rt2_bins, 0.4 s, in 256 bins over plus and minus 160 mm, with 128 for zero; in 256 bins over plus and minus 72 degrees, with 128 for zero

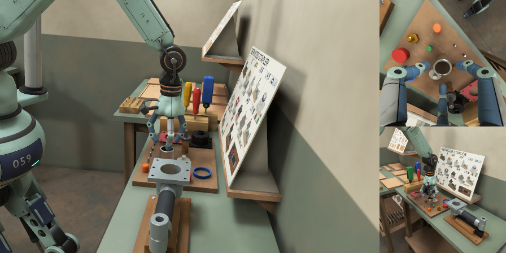R 443 183 93, -1 -1 -100, -50 87 0, 58, tips 0 -37 146, 32 18 147, -32 18 147. Base. Camera 747 -571 466, -28 89 -37, 94 33 8

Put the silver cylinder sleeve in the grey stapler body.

0 128 128 121 128 128 128 151 128 128 128 128 128 128 128 128 128 128 128 128
